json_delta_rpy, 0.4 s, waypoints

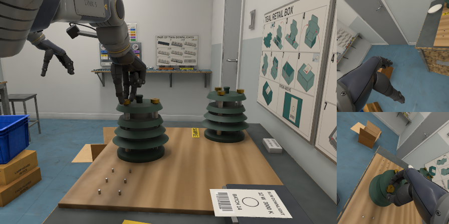R 405 -228 191, -1 -1 -100, 87 48 -2, 28, tips 15 26 124, 24 69 126, 6 68 125, -10 41 61, -22 40 55. L 435 273 224, 0 0 -100, -100 0 0, 96, tips 15 12 123, 21 -106 124, 4 -106 125, -13 -107 122, -28 -104 102. Base. Camera 1 -786 321, 69 68 -25, 70 -72 0

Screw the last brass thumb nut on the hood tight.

{"right": {"position": {"x": 3.0, "y": 0.8, "z": 1.2}, "rotation": {"roll": 1.0, "pitch": -0.5, "yaw": 43.8}, "thumb": {"thumb_x": 0.1, "thumb_y": -0.2, "thumb_z": 0.0}, "index": {"index_x": 0.0, "index_y": -1.6, "index_z": 0.0}, "middle": {"middle_x": 0.1, "middle_y": 0.3, "middle_z": 0.3}, "ring": {"ring_x": 0.0, "ring_y": 0.0, "ring_z": 2.7}, "little": {"little_x": 0.7, "little_y": -0.4, "little_z": 3.3}}, "left": {"position": {"x": 0.6, "y": 0.2, "z": -0.3}}, "base": {"forward": -0.1, "left": 0.0, "turn_left": 0.0}}
